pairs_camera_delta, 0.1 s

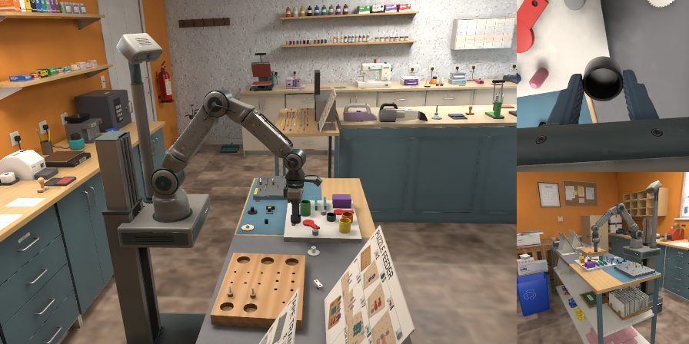R 145 165 1586, 4 94 34, -21 34 -92, 39. Base. Camera 814, -4 -94 -34

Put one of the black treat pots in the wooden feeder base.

position x=-18 y=+9 z=-47 rotation rx=+0.1 ry=+3.6 rz=+1.4 grip=-10
